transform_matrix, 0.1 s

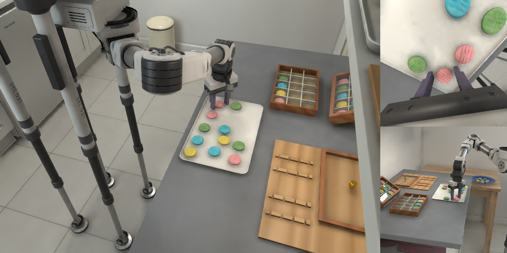R 555 93 19, 0 0 -100, -71 -71 0, 49. Base. Camera 738 -783 758, -24 68 -69, 95 31 -2
matrix: 0.705 -0.709 0.001 0.555 -0.709 -0.705 0.004 0.093 -0.002 -0.003 -1.000 0.019; gripper: 0.049
base: 0.000 0.000 0.000

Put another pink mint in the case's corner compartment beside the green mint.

matrix: 0.705 -0.709 0.001 0.555 -0.709 -0.705 0.004 0.093 -0.002 -0.003 -1.000 0.020; gripper: 0.037
